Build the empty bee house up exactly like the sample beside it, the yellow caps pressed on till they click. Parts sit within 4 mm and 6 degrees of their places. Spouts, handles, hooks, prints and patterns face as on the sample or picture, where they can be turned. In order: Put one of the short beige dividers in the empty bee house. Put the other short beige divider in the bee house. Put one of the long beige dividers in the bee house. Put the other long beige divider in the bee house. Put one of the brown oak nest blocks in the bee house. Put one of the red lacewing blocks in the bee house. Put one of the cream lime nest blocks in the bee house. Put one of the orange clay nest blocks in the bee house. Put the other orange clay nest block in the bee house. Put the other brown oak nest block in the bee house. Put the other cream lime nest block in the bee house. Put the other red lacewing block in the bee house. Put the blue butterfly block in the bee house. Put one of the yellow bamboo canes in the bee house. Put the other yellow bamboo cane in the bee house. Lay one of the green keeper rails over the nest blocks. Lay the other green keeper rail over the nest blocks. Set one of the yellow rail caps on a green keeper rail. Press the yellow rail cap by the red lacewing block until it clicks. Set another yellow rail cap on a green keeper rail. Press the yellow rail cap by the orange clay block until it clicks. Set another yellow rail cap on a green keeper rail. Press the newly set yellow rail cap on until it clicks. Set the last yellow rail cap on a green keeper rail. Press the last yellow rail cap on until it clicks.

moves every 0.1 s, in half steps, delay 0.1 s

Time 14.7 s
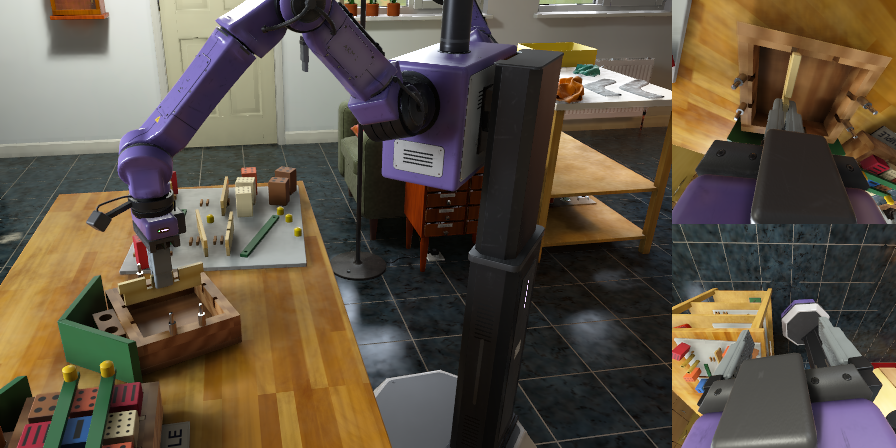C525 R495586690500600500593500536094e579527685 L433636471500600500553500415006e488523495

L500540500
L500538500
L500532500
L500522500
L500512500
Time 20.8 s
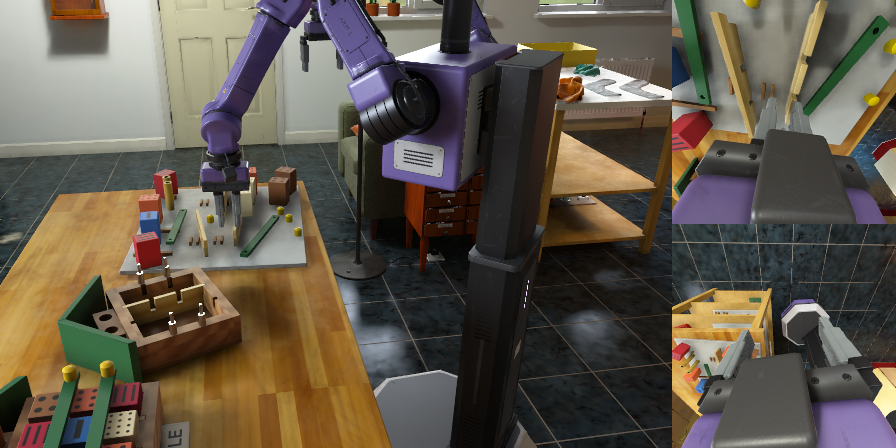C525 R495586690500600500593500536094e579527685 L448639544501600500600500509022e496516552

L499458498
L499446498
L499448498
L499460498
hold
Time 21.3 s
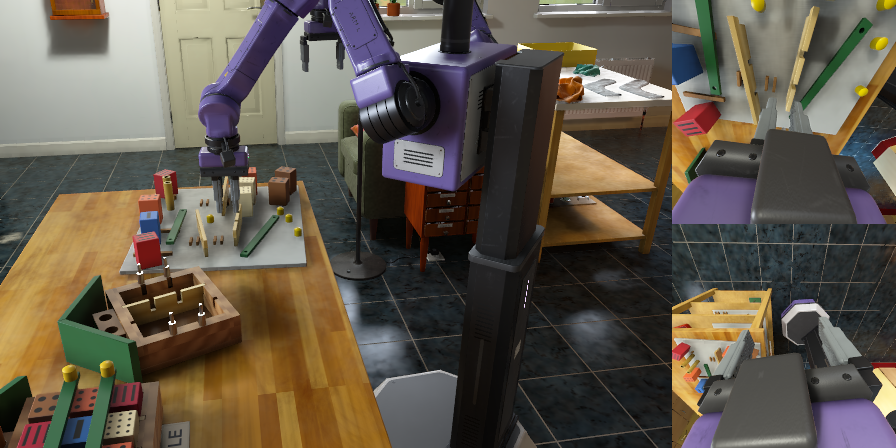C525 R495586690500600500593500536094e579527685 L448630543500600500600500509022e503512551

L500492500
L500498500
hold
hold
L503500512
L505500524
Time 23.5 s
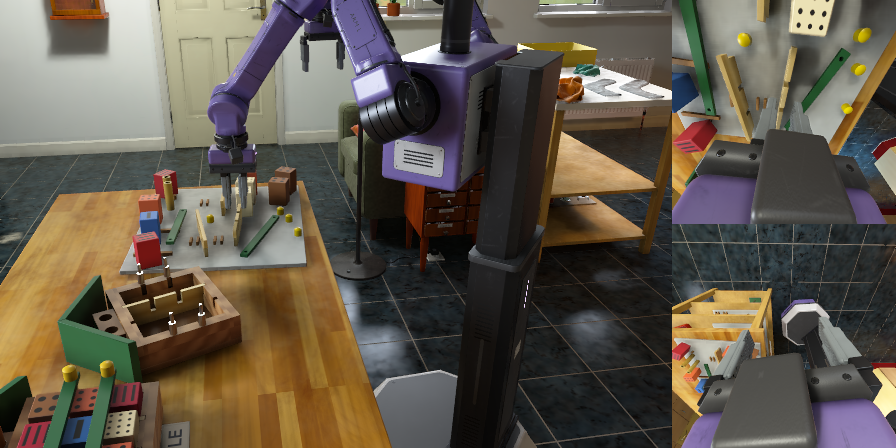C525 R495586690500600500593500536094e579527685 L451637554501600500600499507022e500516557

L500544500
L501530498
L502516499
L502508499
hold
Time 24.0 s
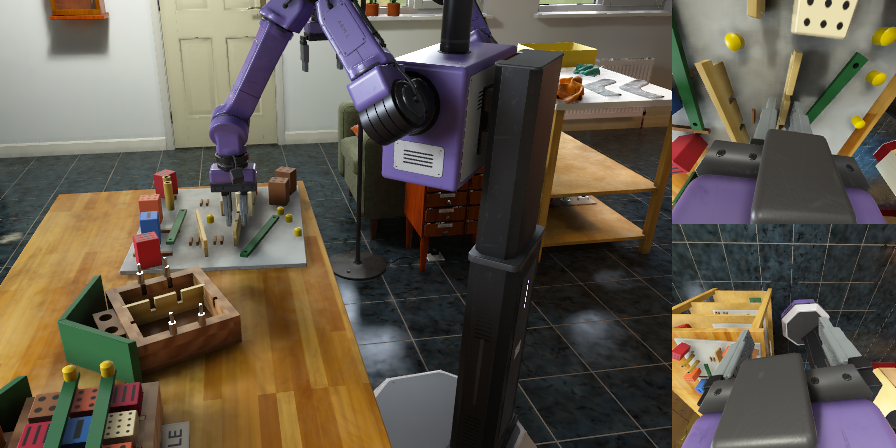C525 R495586690500600500593500536094e579527685 L451645554500600500600500507022e495519557

L500500500500500500484
hold
hold
hold
hold
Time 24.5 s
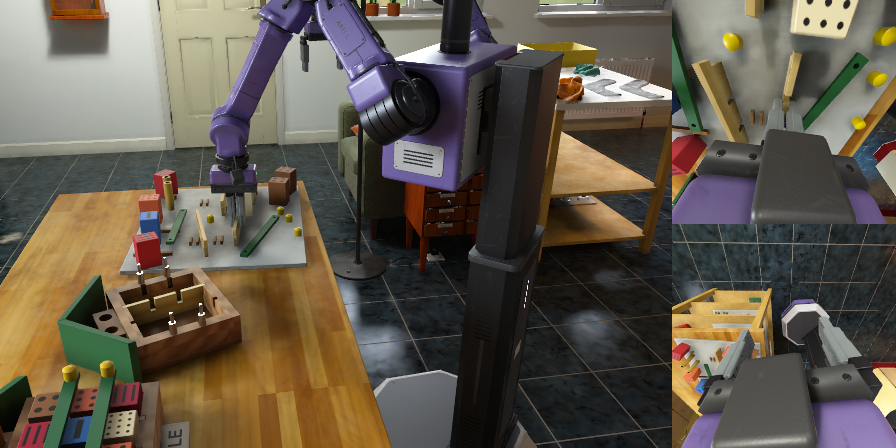C525 R495586690500600500593500536094e579527685 L451645554500600500600500507007e495519557

hold
L500490500e510496507
L500474500
L499448496500504500500
L498424486500508500500
L495406462500516500500
L494402435500524500500e554456455
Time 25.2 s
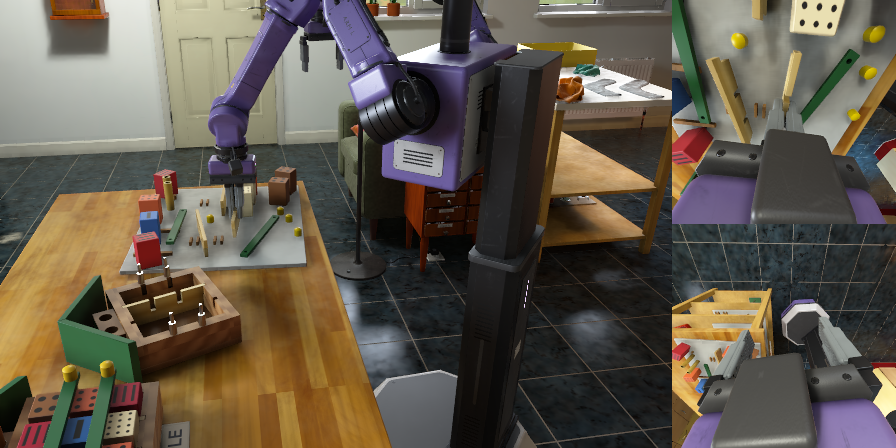C525 R495586690500600500593500536094e579527685 L450636553500600500600500504007e503513555

L489416405500532500500e537462441
L488436385500538500500
L486458373499542498500
L485474367499544498500
L485488367498546499500
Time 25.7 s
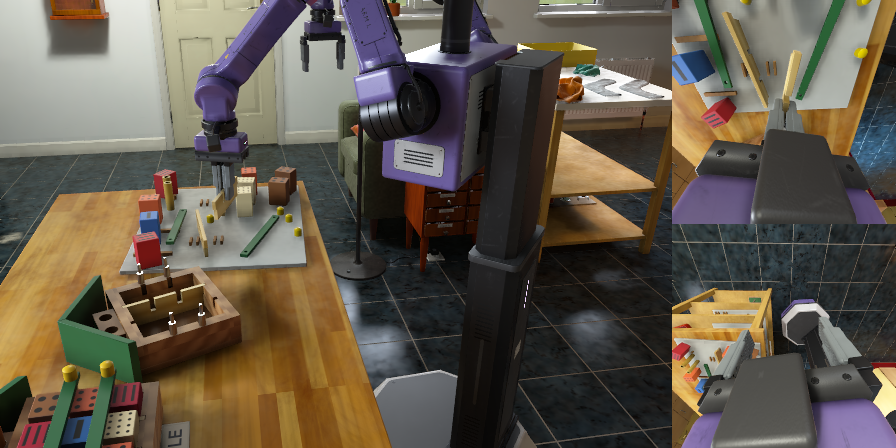C525 R495586690500600500593500536094e579527685 L448620532500600500598500479007e507507539

L485496369498548501500e475500428
L486500371498548501500e471506450
L486500371498548501500e468510455
L485500369498548501500e471512442
L485500367498548501500e475514422
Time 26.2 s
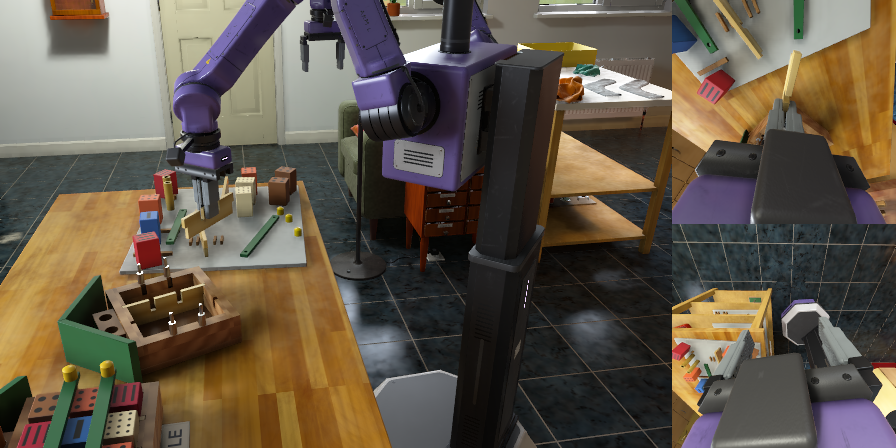C525 R495586690500600500593500536094e579527685 L445619504500600500585500447007e502507525

L484500363498546501500e480518410
L483502361498544501500e483524405
L484504363498540501500e484528409
L486506371498536501500e486532415
L487510389498528501500e485532427
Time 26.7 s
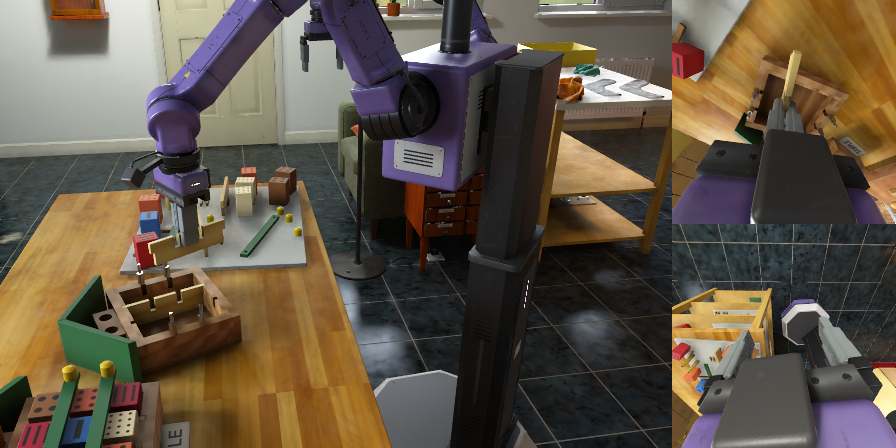C525 R495586690500600500593500536094e579527685 L442619476500600500564500423007e498512506

L491516411498520501500e485532442
L493518440498512501500
L496518464498508501500
L498512484
hold
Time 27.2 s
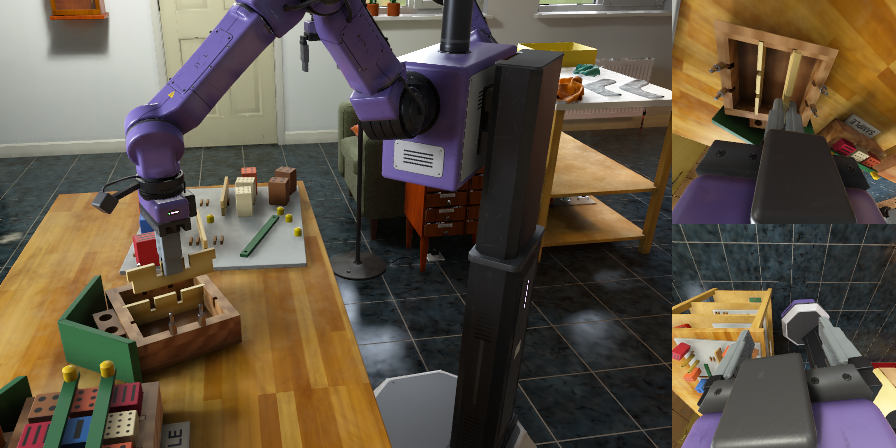C525 R495586690500600500593500536094e579527685 L440623460500600500553500415007e496517497

L499500498
hold
hold
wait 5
L500512500
L500524500
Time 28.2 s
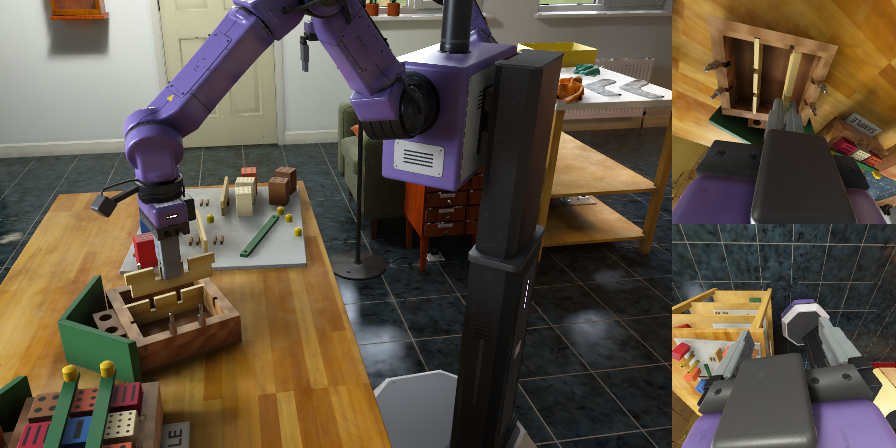C525 R495586690500600500593500536094e579527685 L440623460500600499553500415007e496517497

L500544500
L500556500
L500558500
L500550500
L500542500
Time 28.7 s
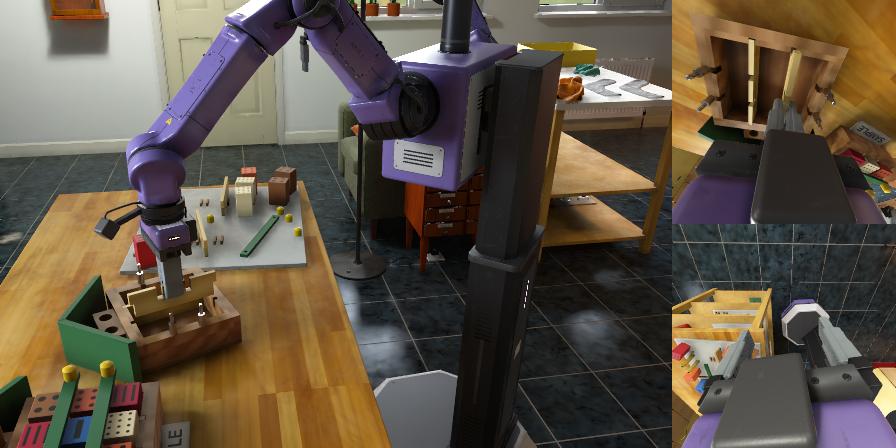C525 R495586690500600500593500536094e579527685 L440634460500600500553500415007e492522494

L500540500
L500540500
L500540500
L500534500
L502530501
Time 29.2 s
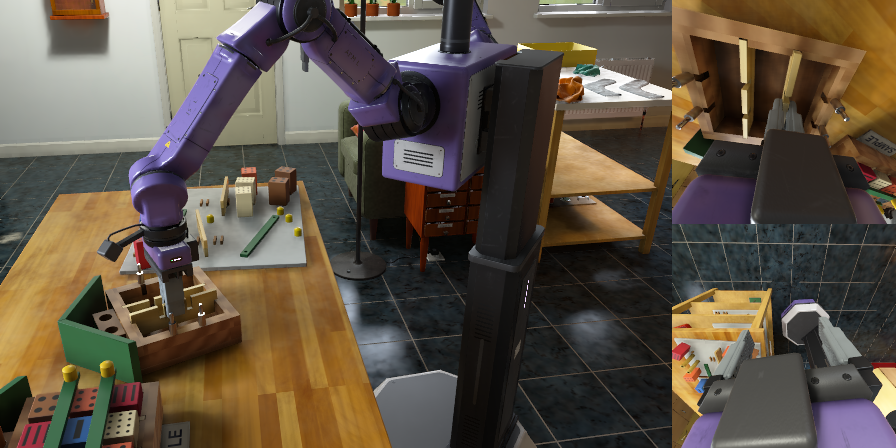C525 R495586690500600500593500536094e579527685 L439642460500600500553500415007e488526491

hold
L502508501
hold
hold
L502500501502500499509
hold
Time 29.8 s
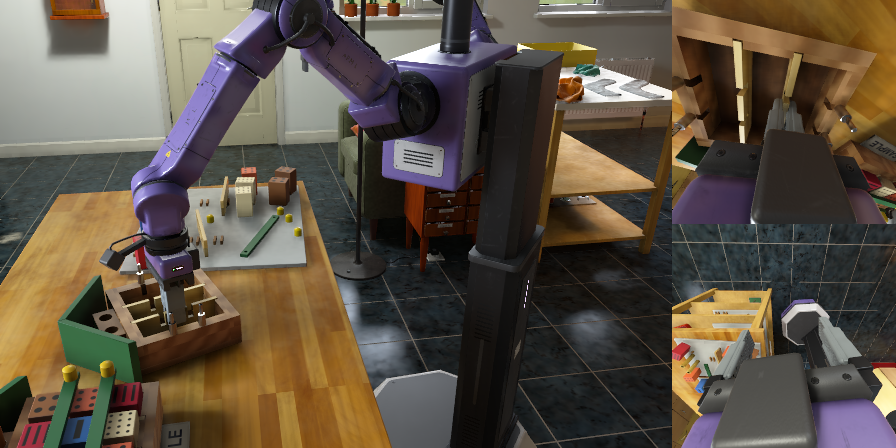C525 R495586690500600500593500536094e579527685 L439644460500600499553500415007e488527490

L500500500
hold
L500494500
L500482500
L501462502
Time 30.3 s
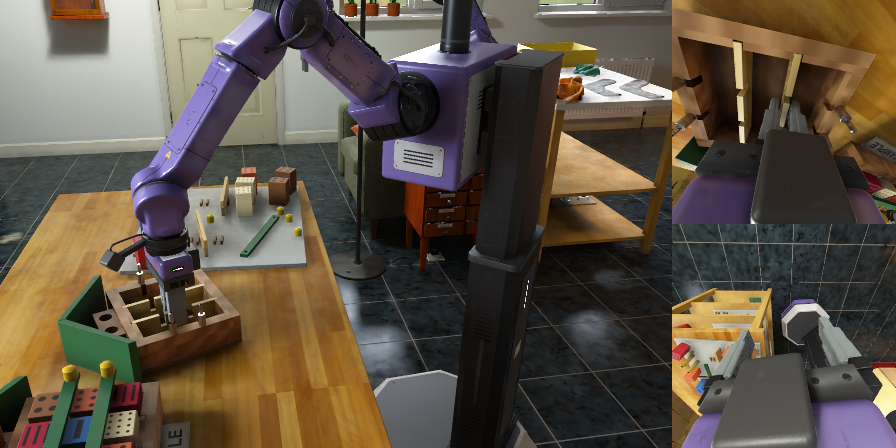C525 R495586690500600500593500536094e579527685 L440644460500600500553500415016e488527490

L500438508500498500500e518466528
L501424531500494500500
L500420566500486500500
L498432601500480500500
L497450621499476498500
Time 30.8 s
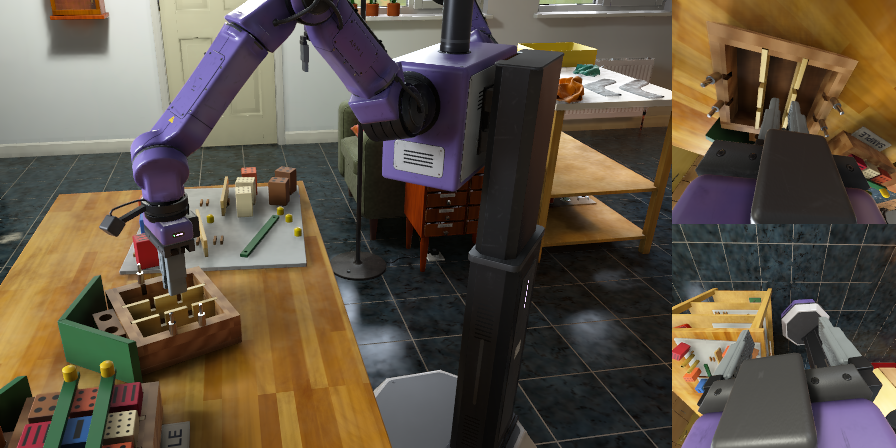C525 R495586690500600500593500536094e579527685 L439629469499600500558500419016e493517500

L497470634499474498512
L498484638502472499500
L499494640502468499500e502480593
L499498640502466499500e502486595
L499500642502464499500e503492597
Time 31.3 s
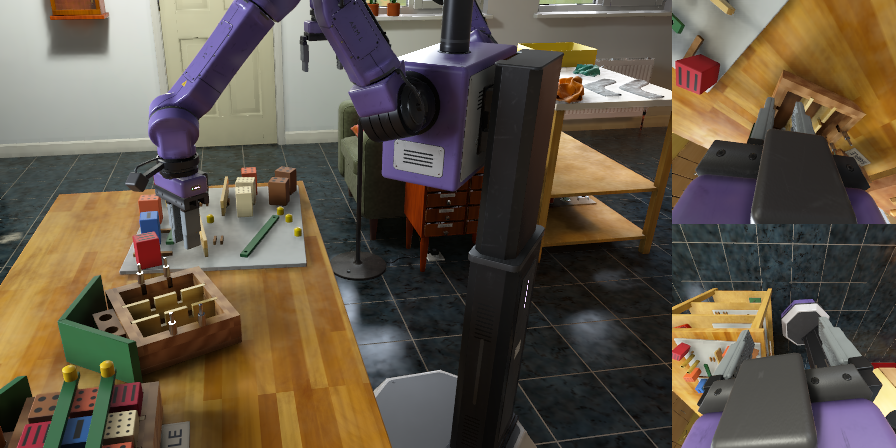C525 R495586690500600500593500536094e579527685 L439625498500600500574500433028e495511520

L497500642502462499500
L497500640500462500500
L499502640500460500500
L499502640502460499500
L497502642502460499500e517514589
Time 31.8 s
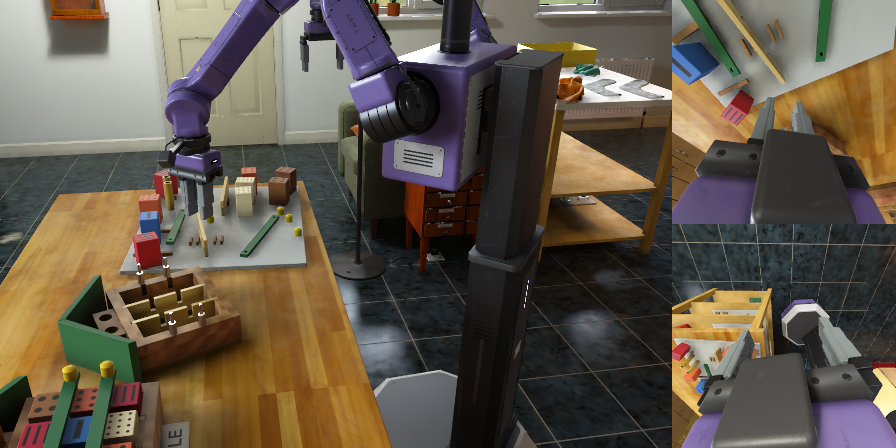C525 R495586690500600500593500536094e579527685 L438625527500600499590500457028e497511540

L497500642502462499500e519518588
L497500642502462499500e520522586
L497500642502464499500e522522575
L497500642502464501500e514520554
L497502642502466499500e503516532
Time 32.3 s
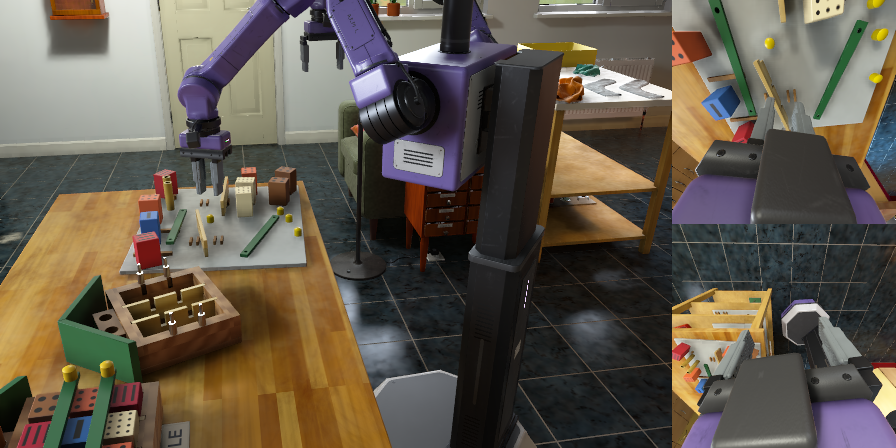C525 R495586690500600500593500536094e579527685 L438625557500600499599500483028e501516558

L497500640502468499500e492514517
L496502638502470499500e482516511
L495502635502474501500e478518510
L497506620502478501500e475522513
L498510601502484501500e475524513
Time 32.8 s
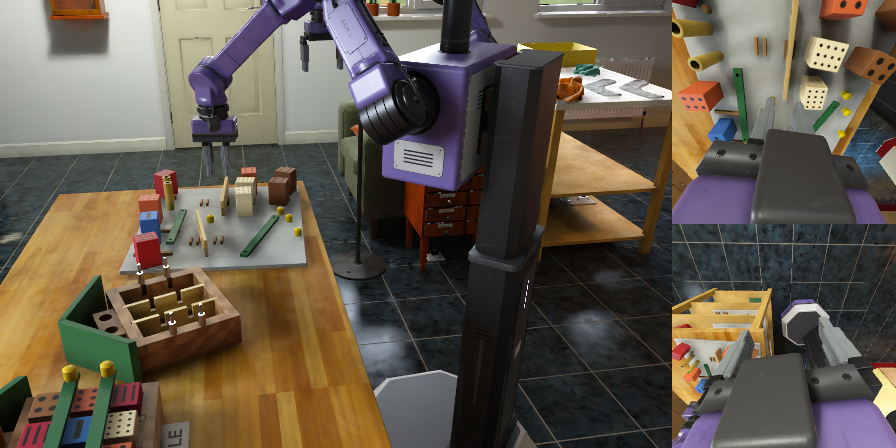C525 R495586690500600500593500536094e579527685 L437626586500600499600500504028e499519562

L498516573502488499500e479524514
L499518546e482520509
L498514523500496500500e487512504
hold
L499502502
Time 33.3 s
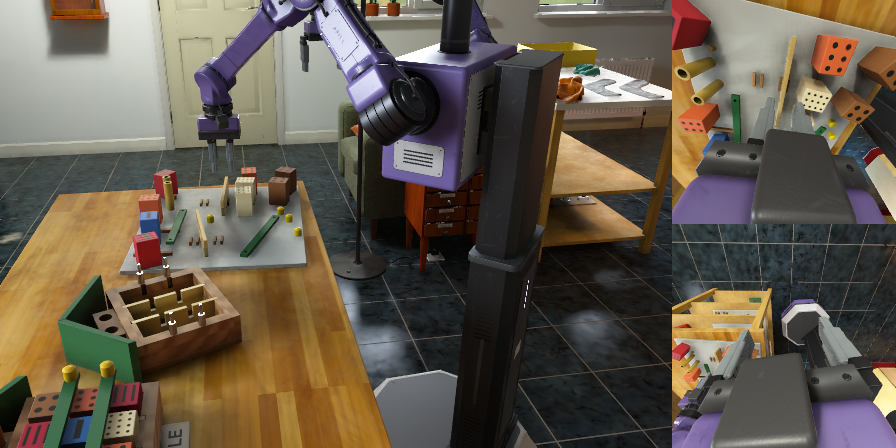C525 R495586690500600500593500536094e579527685 L436629596501600500600500510028e495523564

hold
hold
L500500500
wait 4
L499500502501500502505
L500500506
L500500506
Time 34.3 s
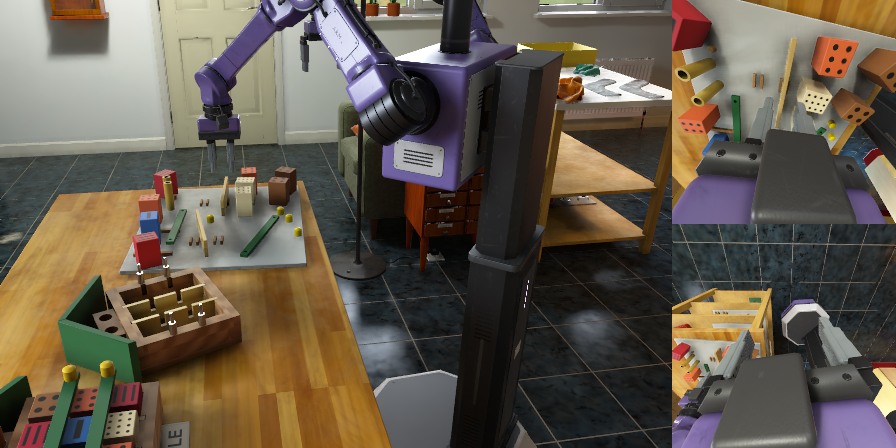C525 R495586690500600500593500536094e579527685 L436629597500600500600500510033e495523564

hold
hold
hold
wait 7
L499510498500498500486
L500522494
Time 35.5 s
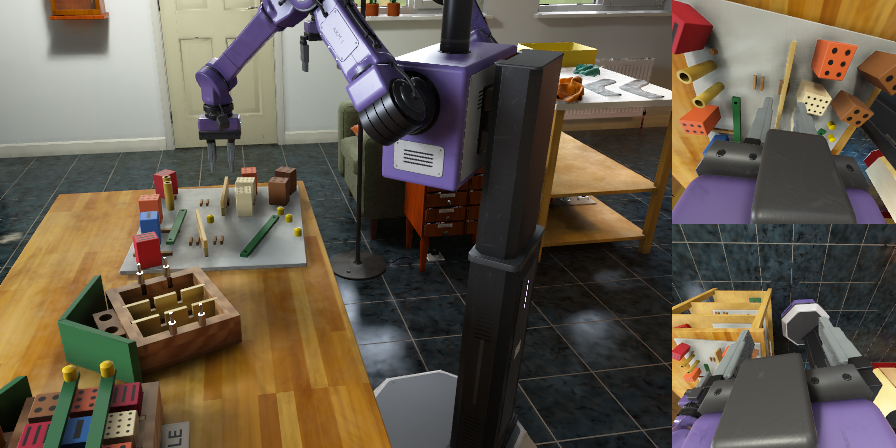C525 R495586690500600500593500536094e579527685 L436629597500600500599500510028e495524564

L500546494
L500564494
L501568496
L499560498
L500544500
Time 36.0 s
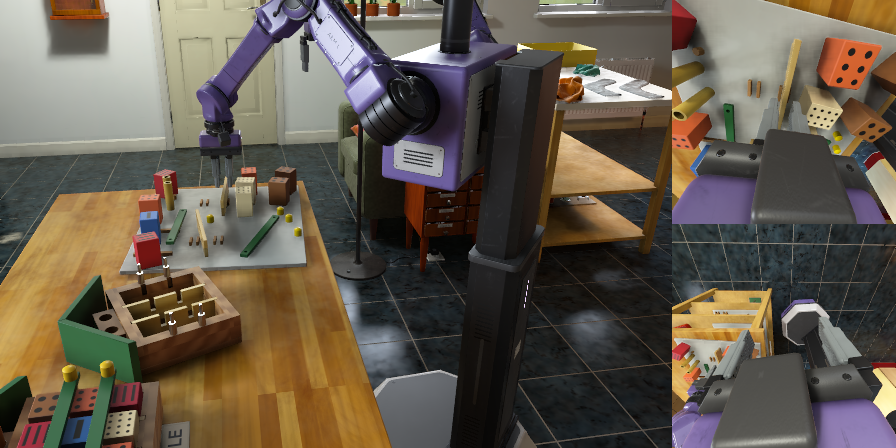C525 R495586690500600500593500536094e579527685 L436641596500600500599500511019e491529566

L500530500
L500516500
hold
hold
L500500500500500500488
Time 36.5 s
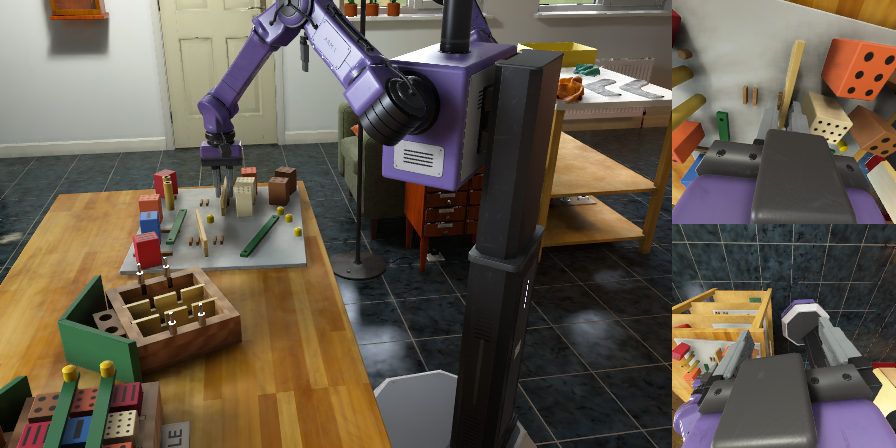C525 R495586690500600500593500536094e579527685 L436645596500600500599500511019e489531567

hold
hold
hold
L500500500500500500497
hold
hold
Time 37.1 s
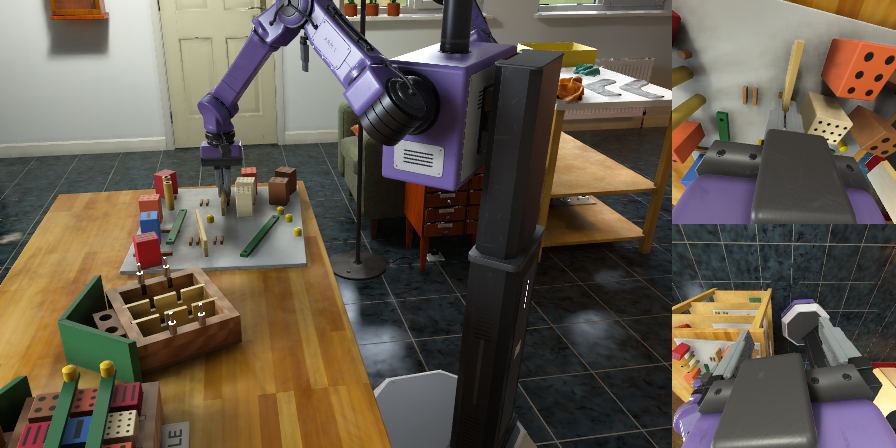C525 R495586690500600500593500536094e579527685 L436645596500600500599500511006e489531567

L500490500
L499476498
L501450496
L501428489
L501408468500496500500
L504404441499494498500e539440454
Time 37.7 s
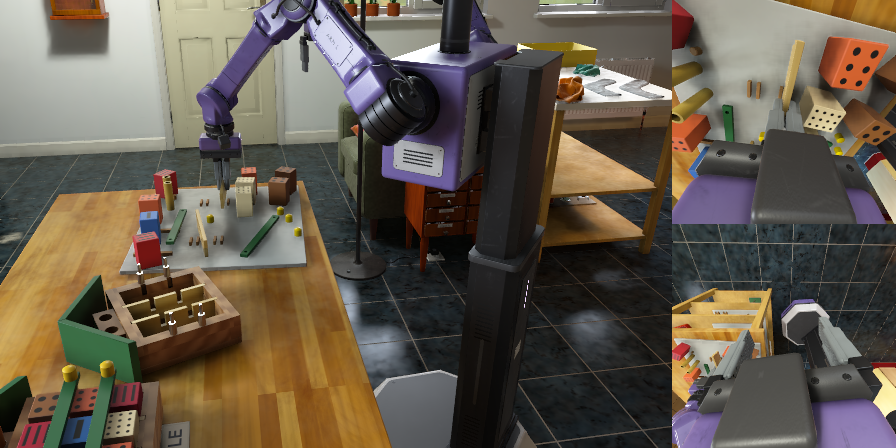C525 R495586690500600500593500536094e579527685 L436636595499600500599501511006e493525564

L504414412499490498500e538440443
L504432391499488498500e534444438
L504454376500488500500e525452435
L506472367500488500500e519460434
L506486363499486498500e513468438
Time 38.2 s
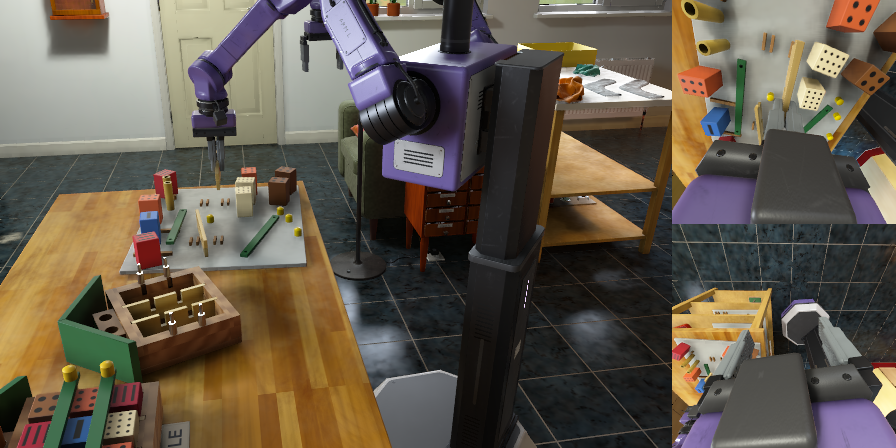C525 R495586690500600500593500536094e579527685 L437621575500600500598500518006e500513550

L506494363499486498500
L506498363499484498500
L504500363498484501500
L506500363498484501500
L506500363498484501500
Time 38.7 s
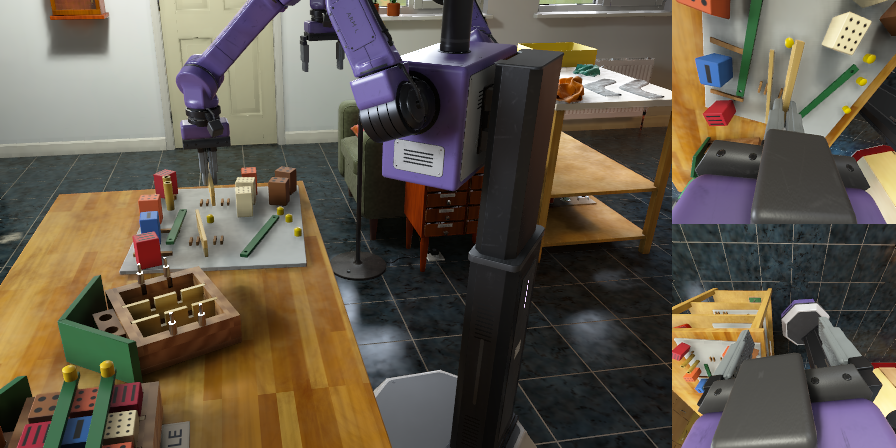C525 R495586690500600500593500536094e579527685 L438619546500600501596500529006e501509537

L505500365498484501500
L504500363498484499500
L504500363499484498500e496500451
L506502363499484498500e491504469
L506500363498486501500e485508490
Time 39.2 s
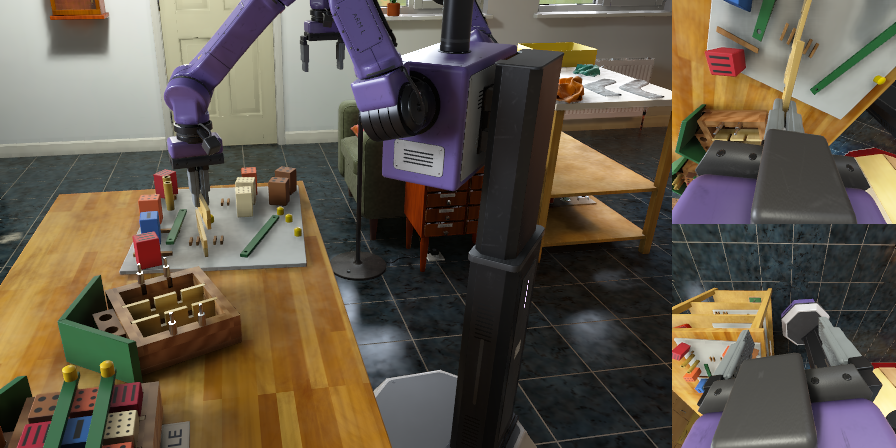C525 R495586690500600500593500536094e579527685 L439619518500600501592499540006e500508525

L504500363498486501500e475512499
L504498362498486501500e467516495
L504500363498488501500e465520481
L504502368498488501500e467520466
L504504376498490501500e465524466
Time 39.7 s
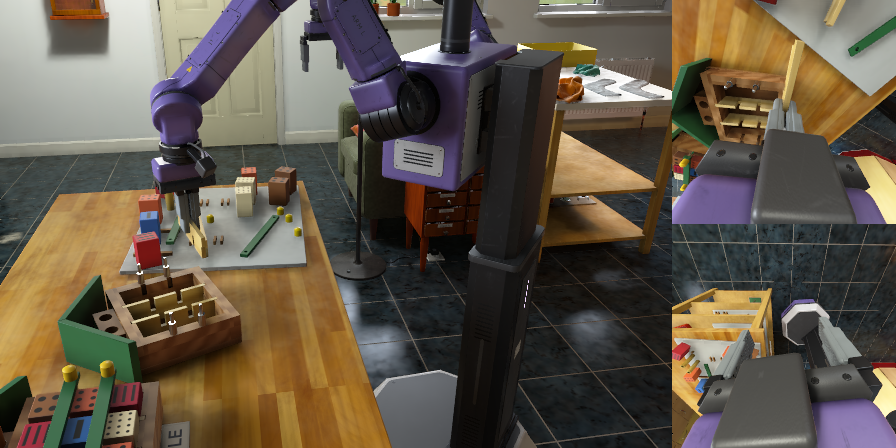C525 R495586690500600500593500536094e579527685 L440620489500600501587499549006e495511521

L503510395498492501500e467524466
L503514416
L501516446498496501500
L501516468
L502510485
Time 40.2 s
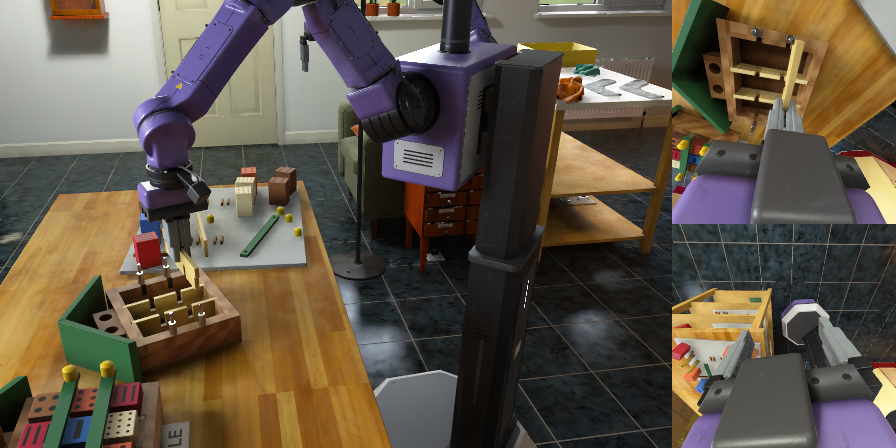C525 R495586690500600500593500536094e579527685 L441622470500600501585499553006e489515514

L500504494
hold
hold
hold
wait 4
L501510502
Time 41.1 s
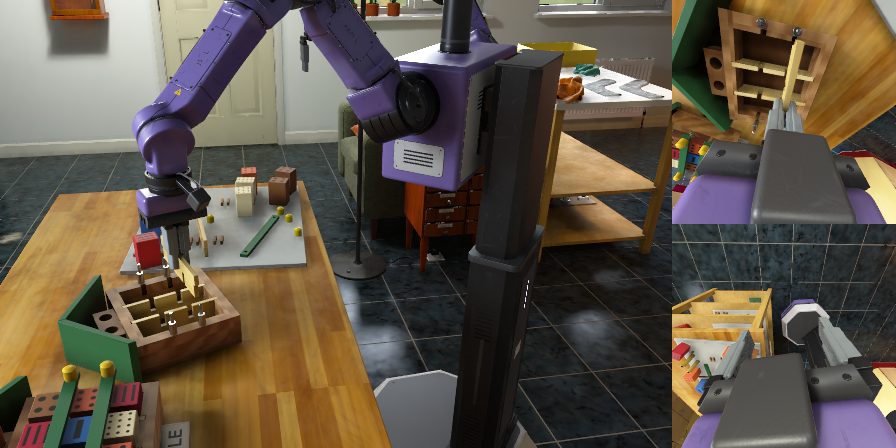C525 R495586690500600500593500536094e579527685 L441623469500600500585500553006e489516514

L502524501
L502544501
L502556499
L500556500498502501500
L500550500
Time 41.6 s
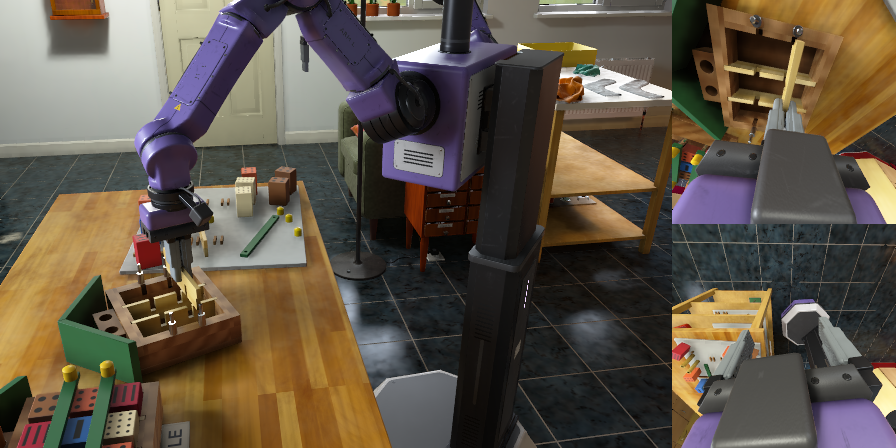C525 R495586690500600500593500536094e579527685 L441632469500600500585500553006e486519511

L500542500
L502540499500500500500
L502538499
L500538500
L500534500
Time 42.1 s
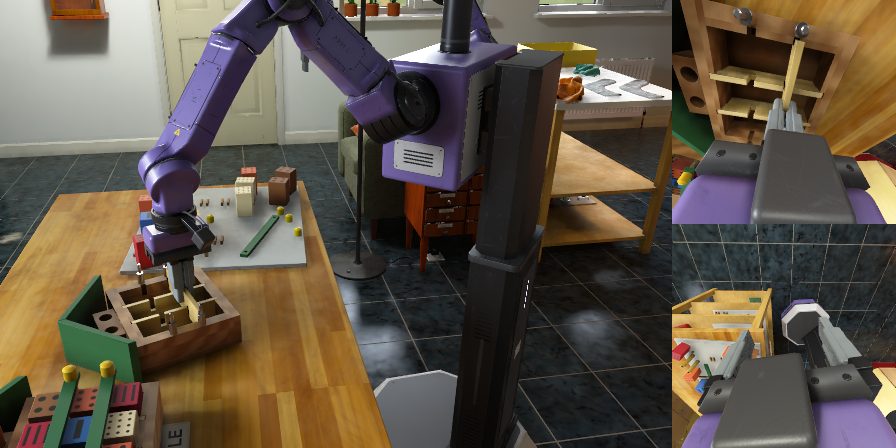C525 R495586690500600500593500536094e579527685 L441641469500600500585500553006e482523508

L500530500
L500518500
hold
hold
hold
hold
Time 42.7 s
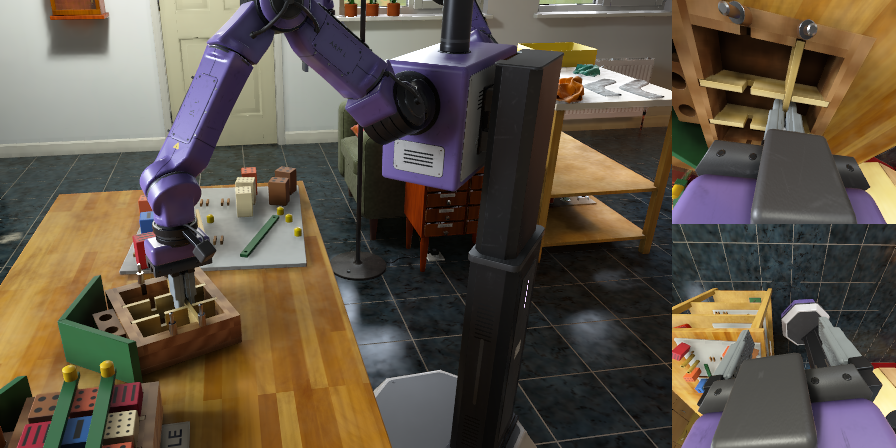C525 R495586690500600500593500536094e579527685 L441644469500600500585500553006e481525506

L500500500500500500510
hold
hold
hold
L500494500
L500484500
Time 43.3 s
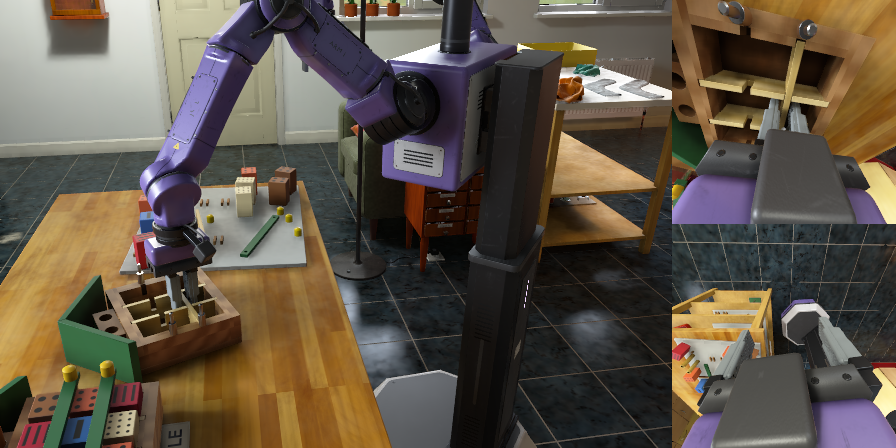C525 R495586690500600500593500536094e579527685 L441645469500600500585500553016e481525506

L501464504e510482522
L500440508
L498424530500502500500
L493420562500506500500
L490432596500508500500
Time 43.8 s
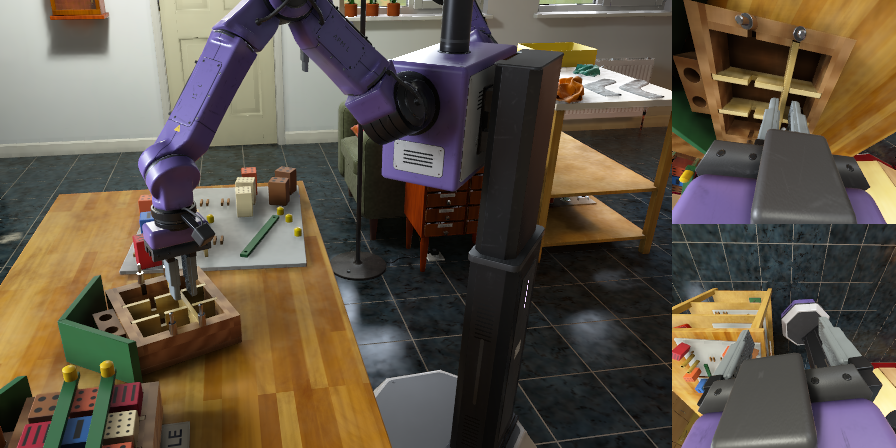C525 R495586690500600500593500536094e579527685 L441634471500600500585500552016e485519514

L486450618500510500500
L486468631499512498512
L485482635501514498500
L485492637502516499500e518490576
L485498637502516499500e517496572
